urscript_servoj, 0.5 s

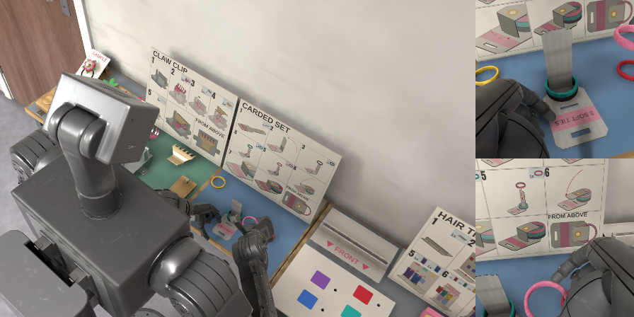R joints 0 37 -42 119 -2 -50 97, 426 -87 92, 21 62 -76, 92 -38 -5, 26, tips 13 13 104, 13 67 105, 5 37 56, -8 35 50, -18 34 45. L joints 0 25 -49 107 -3 -48 81, 378 10 17, 0 -55 -84, -98 -16 10, 39, tips 13 -4 104, 12 -74 105, 5 -37 62, -8 -34 55, -18 -33 50. Torso joints 834. Base. Camera -175 -412 1275, 51 33 -79, 62 -78 7
servoj([0.0076, 0.6397, -0.7271, 2.0716, -0.0435, -0.8690, 1.6868]) # right
rq_move(172) # right
set_thumb([0.013, 0.013, 0.104]) # right
set_index([0.013, 0.067, 0.105]) # right
set_middle([0.005, 0.037, 0.056]) # right
set_ring([-0.008, 0.035, 0.050]) # right
set_little([-0.018, 0.034, 0.045]) # right
servoj([0.0066, 0.4432, -0.8555, 1.8657, -0.0484, -0.8367, 1.4127]) # left
rq_move(133) # left
set_thumb([0.013, -0.004, 0.104]) # left
set_index([0.012, -0.074, 0.105]) # left
set_middle([0.005, -0.037, 0.062]) # left
set_ring([-0.008, -0.034, 0.055]) # left
set_little([-0.018, -0.033, 0.050]) # left
set_torso([0.834])
set_base([0.000, 0.000, 0.0000])

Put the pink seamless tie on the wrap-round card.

servoj([0.2187, 0.5146, -0.8293, 1.9374, 0.1184, -0.8291, 1.6014]) # right
rq_move(220) # right
set_thumb([0.014, 0.017, 0.104]) # right
set_index([0.013, 0.062, 0.105]) # right
set_middle([0.005, 0.037, 0.057]) # right
set_ring([-0.008, 0.035, 0.051]) # right
set_little([-0.018, 0.034, 0.046]) # right
servoj([0.0070, 0.4418, -0.8564, 1.8604, -0.0395, -0.8442, 1.4136]) # left
rq_move(137) # left
set_index([0.010, -0.072, 0.105]) # left
